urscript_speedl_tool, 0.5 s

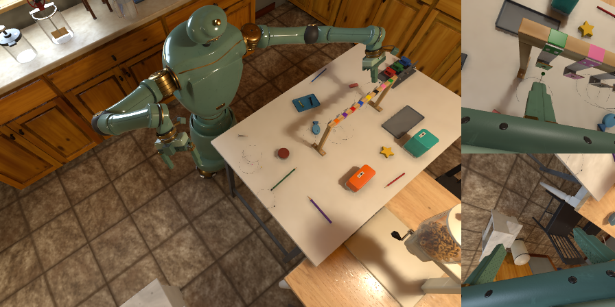R -220 843 410, 27 87 -40, 94 -33 -8, 110. L 631 976 896, 29 87 -40, -75 -6 -66, 0. Base. Camera 1153, -5 88 47, 100 6 0

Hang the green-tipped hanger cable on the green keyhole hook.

speedl(in_tool([0.000, 0.000, 0.000, 0.00, 0.00, 0.00]), a=5) # right
rq_move(0) # right
speedl(in_tool([0.003, -0.001, 0.001, -0.01, 0.01, -0.07]), a=5) # left
rq_move(254) # left
set_base([0.000, 0.000, 0.000])
